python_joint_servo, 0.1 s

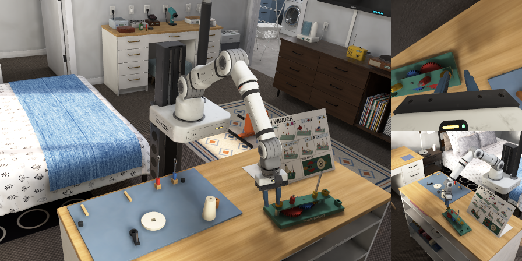R joints 7 50 82 11 37 7, 731 -57 949, 20 9 -98, -36 -92 -16, 36. Torso joints 594. Base. Camera 1436 -959 1811, -71 52 -47, 56 83 8
arm.servo_j([0.122, 0.881, 1.434, 0.190, 0.643, 0.122])
arm.gripper.move(0.036)
torso.move(0.594)
base.move(0.000, 0.000, 0.000)

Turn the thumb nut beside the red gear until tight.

arm.servo_j([0.097, 0.881, 1.439, 0.177, 0.638, 0.155])
